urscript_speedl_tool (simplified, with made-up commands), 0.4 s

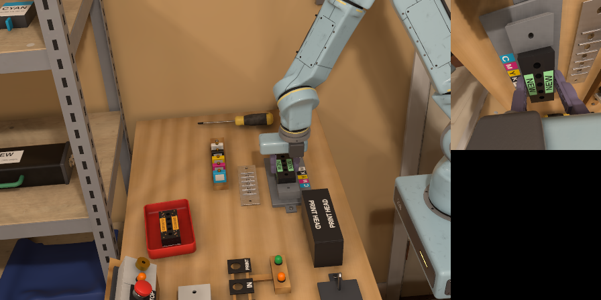R 101 847 1137, -3 100 6, -100 -2 -5, 39. Base. Camera 1755, -4 57 82, 100 7 0

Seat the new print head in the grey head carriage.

speedl(in_tool([-0.004, -0.003, 0.027, -0.18, 0.15, 0.02]), a=5)
rq_move(150)
set_base([0.000, 0.000, 0.000])
